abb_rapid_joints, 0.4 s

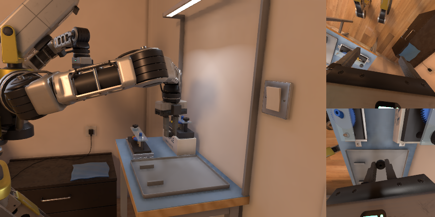R joints 111 39 -113 87 -73 82 -39, 502 -211 914, 1 0 -100, 99 -12 1, 24. L joints 129 44 -90 121 -51 98 -100, 292 137 1063, 0 0 -100, 0 100 0, 110. Torso joints 321. Base. Camera -40 -886 1168, 59 79 -18, 80 -59 3
T_ROB_R: MoveAbsJ [111.4,38.6,-113.1,86.7,-73.0,81.7,-39.4], vmax, fine, tool0;
T_ROB_R: g_MoveTo 24.5;
T_ROB_L: MoveAbsJ [129.4,43.7,-90.2,121.0,-51.4,97.9,-99.9], vmax, fine, tool0;
T_ROB_L: g_MoveTo 110.0;
Set_torso [321.3];
Set_base [0.0,0.0,0.0];

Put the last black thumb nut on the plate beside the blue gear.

T_ROB_R: MoveAbsJ [112.2,34.7,-108.1,95.4,-72.4,83.5,-57.3], vmax, fine, tool0;
T_ROB_R: g_MoveTo 0.0;
T_ROB_L: MoveAbsJ [129.3,43.8,-90.3,121.1,-51.6,97.8,-99.9], vmax, fine, tool0;
Set_torso [322.3];
Set_base [-0.1,0.0,0.0];
